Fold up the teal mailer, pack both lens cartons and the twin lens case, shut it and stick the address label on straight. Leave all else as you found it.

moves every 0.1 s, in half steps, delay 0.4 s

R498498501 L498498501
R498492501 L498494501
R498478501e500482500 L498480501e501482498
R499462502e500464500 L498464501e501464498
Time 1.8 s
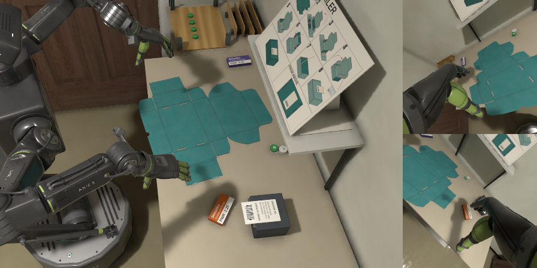C553 R477743388500600501590500544096t515488623i521606624m504606625r487607622l472604602e396689331 L463726498500600500410500456096t515512623i521394624m504394625r487393622l472396602e396694547

R499450502e500458500 L498450501e501454498
R498448501e500460500 L499450502e501456496
R498454501e500462500 L498454501e501458498
R498460501e500462500 L498458501e501460498
R498462501e500462500 L498462501e502464501
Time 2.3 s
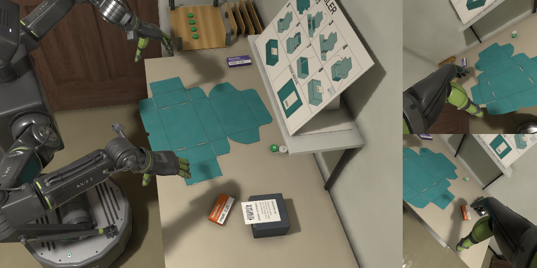C553 R477734388500600501590500544096t515488623i521606624m504606625r487607622l472604602e395683331 L463717498500600500410500456096t515512623i521394624m504394625r487393622l472396602e396688547

R498468501e501462498 L498470501e502466501
R498482501e502472499 L498484501e501476502
hold
hold
hold
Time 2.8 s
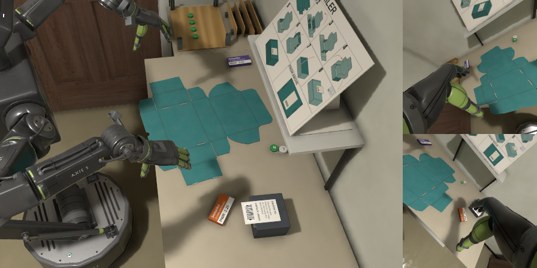C553 R477724388500600501590500544096t515488623i521606624m504606625r487607622l472604602e395672331 L463707498500600500410500456096t515512623i521394624m504394625r487393622l472396602e396677547

hold
hold
B506496494
B518487484
B529479473
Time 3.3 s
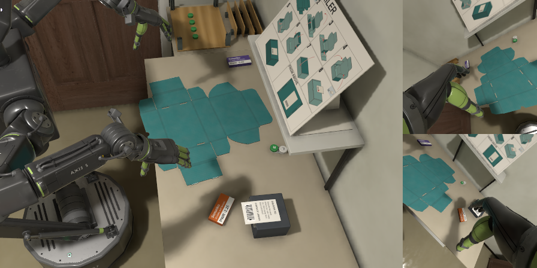C553 R477725388500600501590500544096t515488623i521606624m504606625r487607622l472604602e396671331 L463708498500600500410500456096t515512623i521394624m504394625r487393622l472396602e396676547

B534474468
B533475469
R500500498 B525482478
B511492490
hold
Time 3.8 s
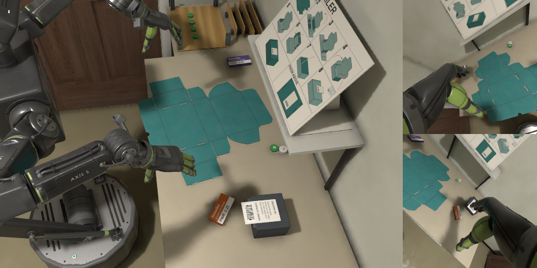C553 R485724378500600501593500537096t515488623i521606624m504606625r487607622l472604602e401671326 L479707488500600500407500462096t515512623i521394624m504394625r487393622l472396602e416676541

hold
hold
hold
hold
hold
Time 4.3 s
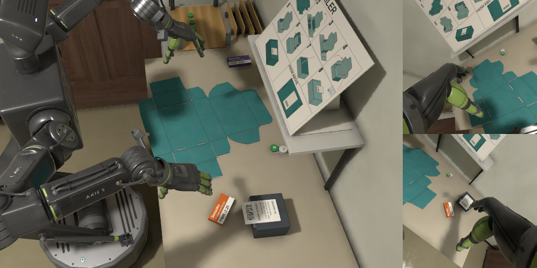C553 R489723371501600501594499533096t515488623i521606624m504606625r487607622l472604602e402670323 L487707481501600500406501466096t515512623i521394624m504394625r487393622l472396602e427675538

hold
hold
hold
R498498502 L498498502 E502501
E515512
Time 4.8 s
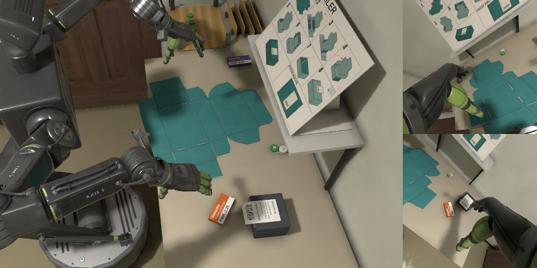C553 R491725370500600501594500534096t515488623i521606624m504606625r487607622l472604602e403671323 L489708481500600500406500466096t515512623i521394624m504394625r487393622l472396602e428676538

E533527
E544536
E536530
hold
hold
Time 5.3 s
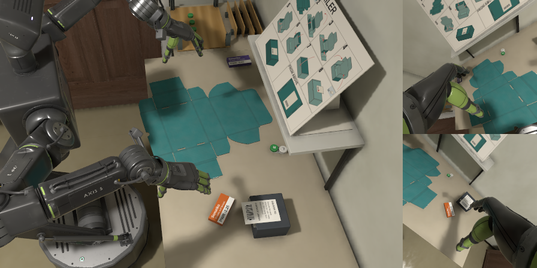C553 R491725371500600501594500533096t515488623i521606624m504606625r487607622l472604602e403671323 L489708481500600500406500466096t515512623i521394624m504394625r487393622l472396602e428676537

hold
hold
hold
hold
hold
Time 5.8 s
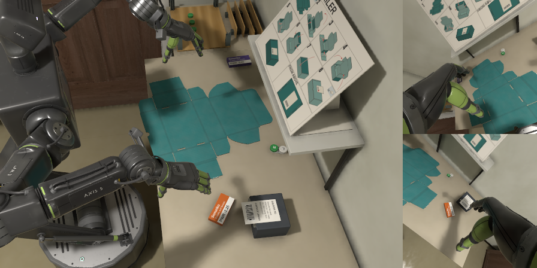C553 R491725371500600501594500533096t515488623i521606624m504606625r487607622l472604602e403671323 L489708481500600500406500466096t515512623i521394624m504394625r487393622l472396602e428676538

Li499500500m500504500
Li498500500m500524497r500516501l500505502
Li496500500m501551480r500544493l502529507
Li495500500m502555456r502563465l506558491
Lm502535456r503549448l507559464
Lm501513473r502521456l505534455
Lr501504480l501507468
Lm500501495r500500496l500499486
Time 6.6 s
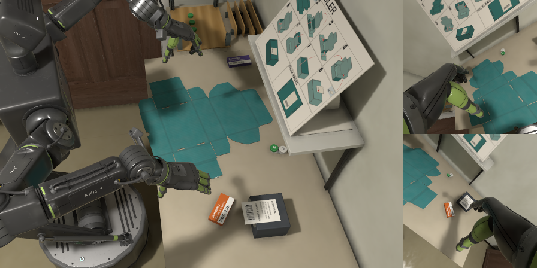C553 R491725371500600501594500533096t515488623i521606624m504606625r487607622l472604602e403671323 L489708481500600500406500466074t515512623i516395624m505451595r488450602l475441604e428676538

Lr500500498
Lr500499496l500500497
R501500503500498500500 Lr500500498
R503504503500494500500 Lr500500498l500500499
R506506506499492502500e519520490
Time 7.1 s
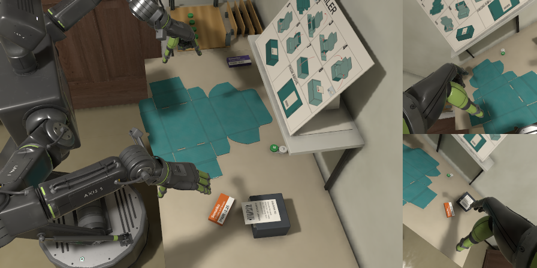C553 R491725371500600501594500533096t515488623i521606624m504606625r487607622l472604602e403671323 L489708481500600500406500466071t515512623i515396624m506456575r490460570l479461561e428676538

R510510508497490501500e526528488
R513514511498488499500e530534487 Lr500500499
R517518512498484499500e536540487
R520520516497482501500e543546487
R521524520497480501500e548552489
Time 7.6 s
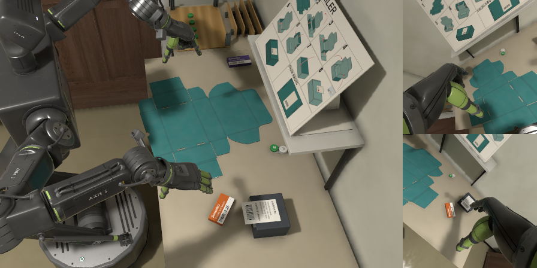C553 R493726372499600500592501539096t515488623i521606624m504606625r487607622l472604602e407675321 L489708481500600500406500466071t515512623i515396624m506456575r490460567l478461560e428676538

R523528525497478501500e553556493
R526532528497476501500e556562497 L497498501
R527536533497474501500e563570503
R527536539498472499500e563576507
R526540545498470499500
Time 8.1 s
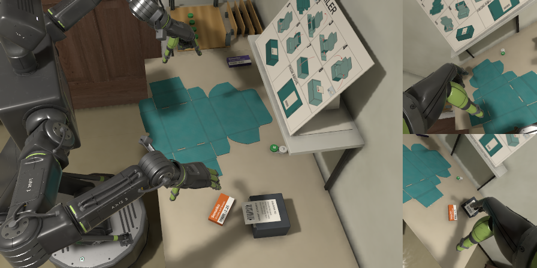C553 R499733376498600498584502555096t515488623i521606624m504606625r487607622l472604602e419688318 L489708481500600500406500466071t515512623i515396624m506456575r490460566l478461559e428676538

R524542551498470499500
R522544557498470499500
R522542565498468499500
R518542570500466500500e564582552
R514542575500466500500e559584561
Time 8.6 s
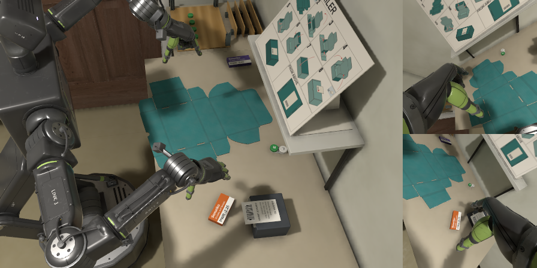C553 R507746388498600496564504577096t515488623i521606624m504606625r487607622l472604602e437709321 L489708481500600500406500466071t515512623i515396624m506456575r490460566l478461559e428676538

R508542579499466502500e554578568
R502538584499466502500e551568573
R498534589500466500500e543564577
R494530589503466499500e537558581
R488526587502468501500e532552583
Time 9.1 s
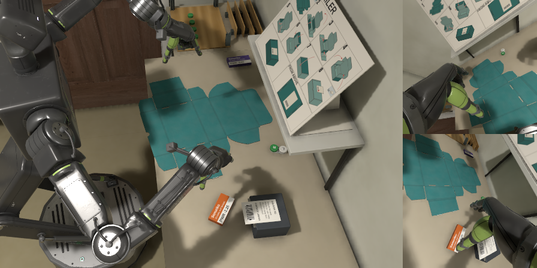C553 R512758408499600495536505593096t515488623i521606624m504606625r487607622l472604602e454730337 L489708481500600500406500466071t515512623i515396624m506456575r490460566l478461559e428676538

R485524586500468500500e527548586
R481520584500468500500e521540584
R476516581502470501500e516534580
R474512574502472501500e510530574
R474508567503474499500e508524568
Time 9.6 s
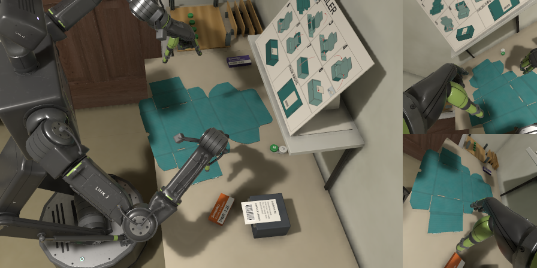C553 R511766430500600496508504600096t515488623i521606624m504606625r487607622l472604602e464746359 L489708481500600500406500466071t515512623i515396624m506456575r490460566l478461559e428676537

R476504562503478499500e505518563
R477502553502480501500e503514556
R478502545502484501500e500510547
R481500536502486501500e499508538
R484500526500490500500e500504530
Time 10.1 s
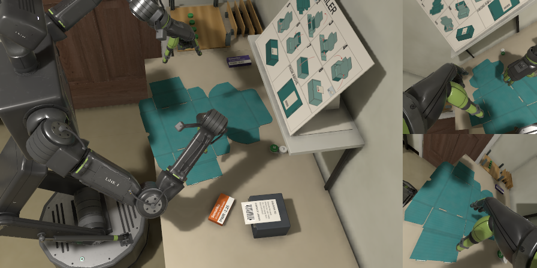C553 R505770450500600497482503598096t515488623i521606624m504606625r487607622l472604602e466753379 L489708481500600500406500466071t515512623i515396624m506456575r490460566l478461559e428676537

R490498516501494498500e500502519
R493498508
hold
R498498499
hold
